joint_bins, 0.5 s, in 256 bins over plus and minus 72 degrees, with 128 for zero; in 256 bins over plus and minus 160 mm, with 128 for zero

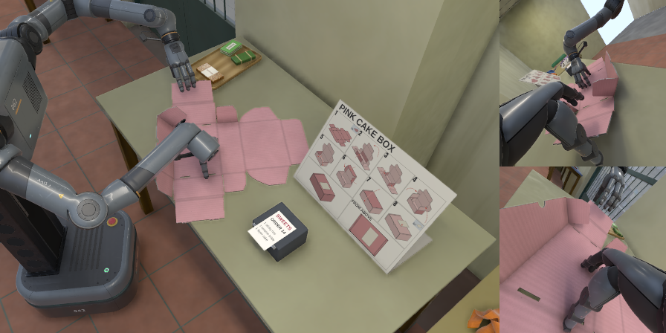R joints 48 32 -43 82 82 -69 -46, 605 -31 15, 3 3 -100, 5 100 3, 96, tips 16 -11 122, 29 102 125, 6 103 123, -18 103 121. L joints 21 81 -21 106 120 -58 -54, 529 282 107, 8 -19 -98, -34 92 -21, 96, tips 17 13 122, 29 -104 124, 6 -103 125, -17 -101 122. Torso joints 580. Base. Camera 655 -959 1107, 7 63 -77, 99 -10 0

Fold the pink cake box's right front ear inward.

130 133 130 137 126 123 143 160 128 147 131 127 114 129 128 117 128 129 119 128 149 117 115 119 112 117 139 252 128 126 129 128 130 128 128 131 128 128 130 128 128 128 128 128
